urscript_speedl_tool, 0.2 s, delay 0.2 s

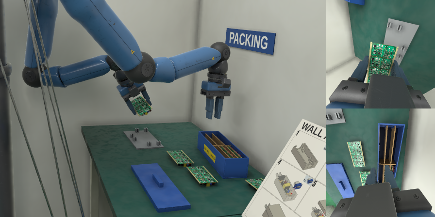R 198 343 1342, -1 100 -1, 91 2 41, 24. L -69 362 1496, 41 84 36, -82 51 -25, 60. Base. Camera 511, 1 24 97, 100 -5 0

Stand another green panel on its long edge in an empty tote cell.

speedl(in_tool([0.253, 0.037, -0.123, -0.04, -0.02, -0.36]), a=5) # right
rq_move(190) # right
speedl(in_tool([0.076, -0.181, 0.154, 1.33, -0.18, -0.50]), a=5) # left
rq_move(102) # left
set_base([0.000, 0.000, 0.00])
